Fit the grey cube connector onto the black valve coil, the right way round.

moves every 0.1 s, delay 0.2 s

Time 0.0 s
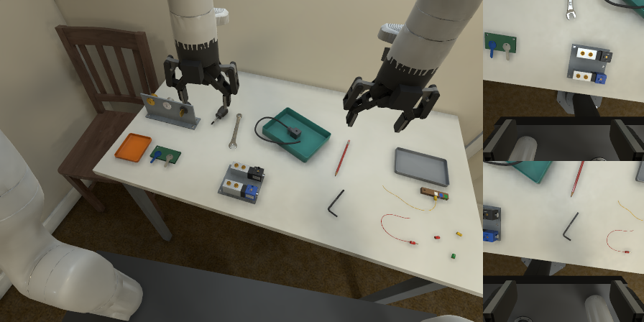C554 R564598339500600500599500484085e594517266 L477598356500600500599500484085e426517296

hold
R499501504500499500500
R497503511501497501500
R494507523501494501500
R491511534502490502500
R489517540502487502500
R489520541503487502500
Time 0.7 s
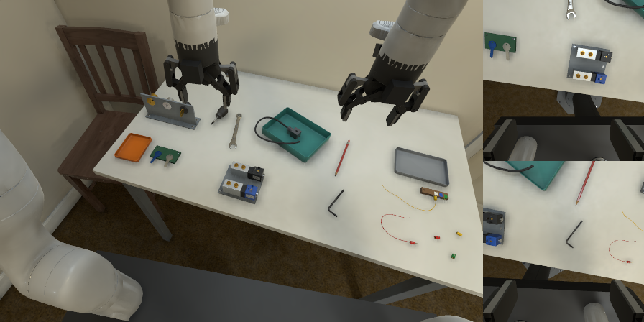C554 R562600346499600502600501491085e595518272 L477598356500600500599500484085e426517296

R488522542504486502500
R490524541504486502500
R489526540504486502500
R489528538505486502467
R490530537505486502500
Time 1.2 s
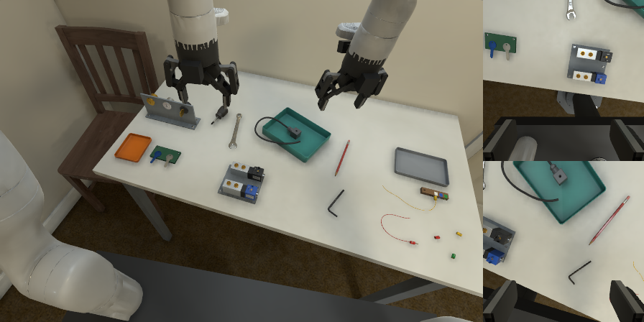C554 R555613371493600506598505520085e598529298 L477598356500600500599500484085e426517296

R491532535505485502500
R491532532505486501500e511525529
R492530528505488501500e518529529
R494529525505489501500e523533529
R496528521505489501500e525536528
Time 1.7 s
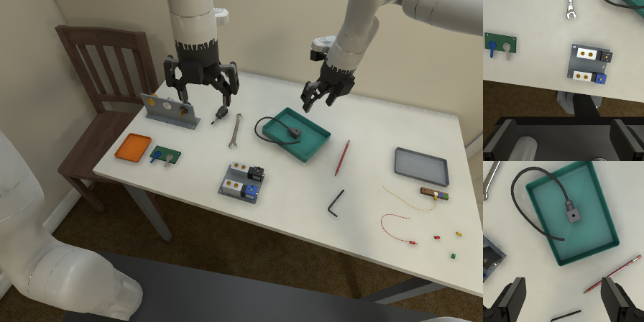C554 R550630389488599511589506546057e602543315 L477598356500600500599500484085e426517296

R495527519504490501500e524539526
R496526517504491501500e522542525
R497526514504492501500e520541522
R498524511504493500500e518540519
R497523509503492500500e516545519
